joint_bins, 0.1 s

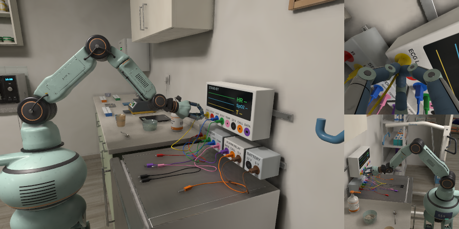R joints 103 42 101 156 37 -98, -139 -742 214, -1 -95 -30, -86 -15 48, 1, tips 0 -10 146, 3 2 143, -11 5 146. Torso joints 281. Base. Camera -1089 -197 483, 90 -36 -24, -37 -93 0

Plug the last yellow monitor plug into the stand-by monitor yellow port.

128 125 133 129 130 127 0 128 127 128 128 128 128 128 128 128 128 128 128 128
